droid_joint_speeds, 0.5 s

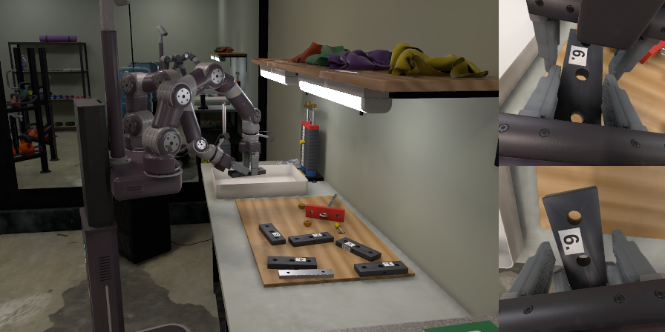R joints -21 22 34 79 1 45 -160, 459 -38 176, -1 1 -100, -1 -100 -1, 70. L joints -52 -3 75 87 65 -48 157, 426 -37 181, 86 -1 -51, -1 -100 0, 50. Torso joints 787. Base. Camera -273 -1617 662, 40 88 -26, 91 -42 0

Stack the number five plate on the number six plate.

[0.05, -0.03, -0.10, -0.05, 0.00, 0.18, 0.04, 0.26, 0.00, -0.04, -0.01, 0.05, 0.03, 0.00, -0.02, 0.58, 0.000, 0.000, 0.000, 0.000]
